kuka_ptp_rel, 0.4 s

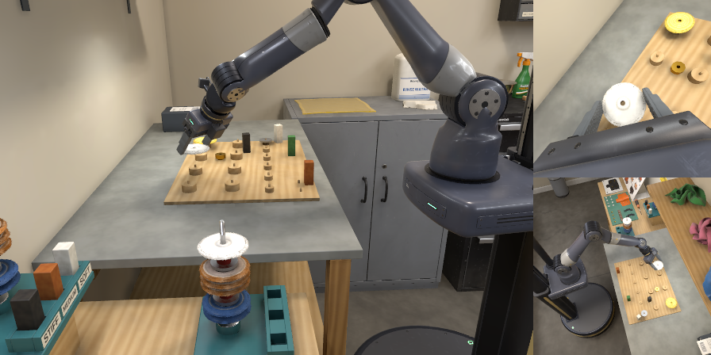R joints 9 52 70 -47 35 -106, 683 -195 998, 41 -50 -76, -76 -65 1, 73. Torso joints 566. Base. Camera 653 862 1302, -14 -92 -36, -99 15 -2

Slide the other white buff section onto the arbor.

PTP_REL {A1 -7.74, A2 -5.79, A3 6.74, A4 -0.96, A5 -1.47, A6 0.08}
GRIP(62.7)
